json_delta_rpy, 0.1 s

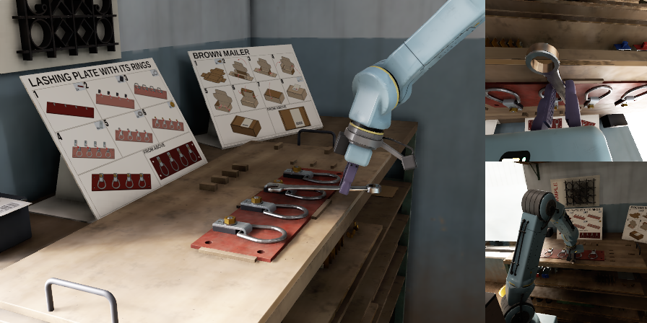R 491 -132 873, 28 8 -96, -28 96 0, 16. Base. Camera 256 816 1187, 41 -87 -26, -91 -42 -2

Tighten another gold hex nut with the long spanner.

{"arm": {"position": {"x": -5.2, "y": 6.4, "z": -1.0}, "grip": 0.00}}
